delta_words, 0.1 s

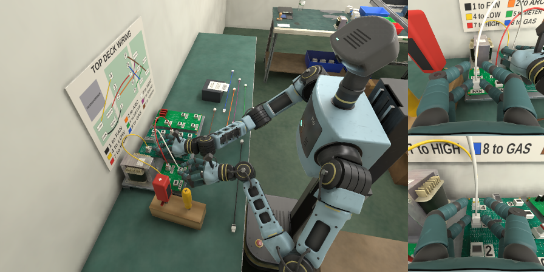R -199 739 628, -95 26 20, 20 -1 98, 26, tips 18 -21 131, 19 21 131, -19 17 131, -19 -17 131. L -73 689 464, -95 26 18, 20 7 98, 18, tips 19 17 131, 19 -17 132, -19 -11 131, -19 13 130. Base. Camera 822, 0 73 68, 100 0 0

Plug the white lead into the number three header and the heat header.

R right 0 open 1t500500500i500500500m500503500r500496500 L right 0 close 1m500541467r500459468 B500500500
